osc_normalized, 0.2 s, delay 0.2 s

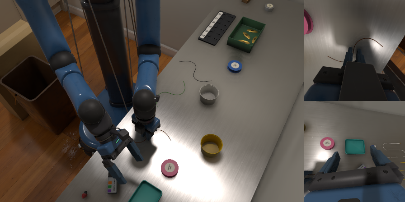R 659 132 130, 54 45 -71, 82 -48 31, 94. L 482 184 19, 2 -1 -100, -62 -78 0, 15. Camera 984 218 968, -57 -1 -82, 4 100 -3

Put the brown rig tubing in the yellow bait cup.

[0.000, 0.000, 0.000, 0.000, 0.000, 0.000, -1.00, -0.003, 0.001, -0.021, 0.000, 0.000, 0.000, 0.68]
